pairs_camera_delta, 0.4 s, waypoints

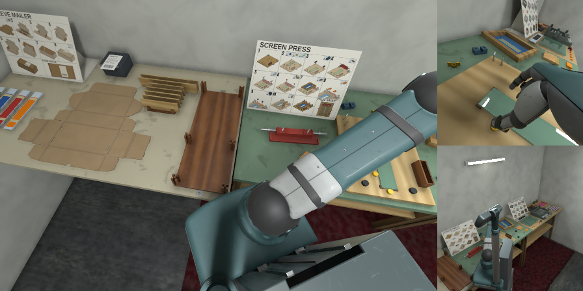R 680 -17 839, 1 10 99, 100 1 -2, 45, tips 15 6 124, 15 88 125, 6 44 74. Base. Camera 766, 0 -50 -87

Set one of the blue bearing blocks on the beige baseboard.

position x=+5 y=-136 z=+89 rotation rx=-2.7 ry=-7.1 rz=-11.6 grip=+1 thumb thumb_x=+0 thumb_y=+0 thumb_z=+0 index index_x=+0 index_y=+0 index_z=+0 middle middle_x=+0 middle_y=+0 middle_z=-1 | base forward=+0 left=+0 turn_left=+0.0
